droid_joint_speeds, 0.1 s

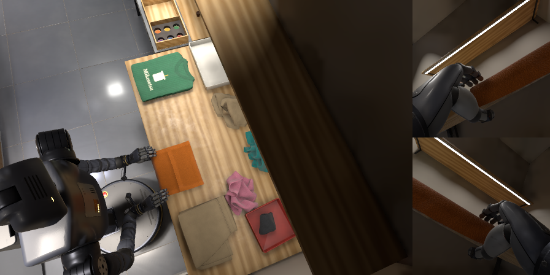R joints 4 7 -84 49 -109 -96 139, 348 -19 739, 96 9 -26, 26 2 97, 69, tips 15 5 124, 21 89 126, 4 89 125, -13 89 122, -27 91 109. L joints -21 2 2 59 -10 75 10, 360 201 741, 95 -18 -25, -25 4 -97, 69, tips 14 -5 124, 21 -89 126, 4 -88 125, -12 -89 122, -28 -91 108. Torso joints 758. Base. Camera 421 -193 2136, 18 26 -95, 92 -38 7

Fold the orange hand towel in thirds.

[0.00, 0.00, 0.00, 0.00, 0.00, 0.00, 0.00, 0.29, 0.005, 0.021, 0.000, 0.000, 0.000, 0.000, 0.000, 0.000, 0.000, 0.000, 0.000, 0.000, 0.000, 0.000, 0.000, 0.00, 0.00, 0.00, 0.00, 0.00, 0.00, 0.00, 0.28, 0.000, 0.000, 0.000, 0.000, 0.000, 0.000, 0.000, 0.010, 0.000, 0.000, 0.000, 0.000, 0.000, 0.000, 0.000, 0.000, 0.000, 0.000, 0.00]
